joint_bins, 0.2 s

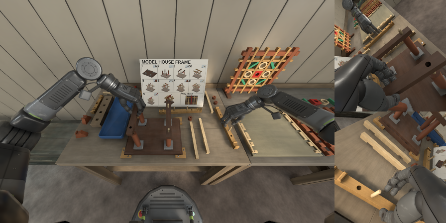R joints 75 61 -82 75 121 -76 -89, 467 -349 830, 0 0 -100, -7 100 0, 33, tips 15 23 124, 24 71 125, 6 71 125, -10 40 66, -21 39 60. L joints 70 47 -52 103 103 -83 -39, 434 144 972, 0 -2 -100, 3 100 -2, 19, tips 15 -29 125, 24 -64 125, 6 -63 125, -10 -43 56, -22 -42 51. Torso joints 262. Base. Head 0 45. Camera 107 -1 1349, 66 0 -75, 0 -100 0

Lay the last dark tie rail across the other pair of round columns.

128 128 128 128 128 128 128 87 128 128 128 128 128 128 128 128 128 128 128 128 128 128 128 128 128 128 128 128 128 128 11 128 128 128 128 128 128 128 129 127 128 128 128 128 128 128 128 128 128 128 128 128
